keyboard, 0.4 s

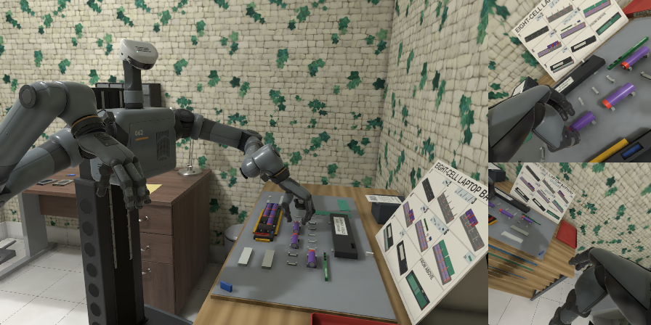R -254 224 661, 0 100 -1, 89 0 -45, 96, tips 17 -13 122, 29 106 123, 6 107 125, -18 107 121. L 177 411 1002, 0 100 1, -98 0 21, 29, tips 16 -24 123, 26 -69 125, 6 -70 124, -13 -40 67. Base. Camera 461, 0 22 98, 100 -2 0

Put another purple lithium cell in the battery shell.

L> f15 x13 thumb 0 -8 0 index 0 7 0 middle 0 6 0
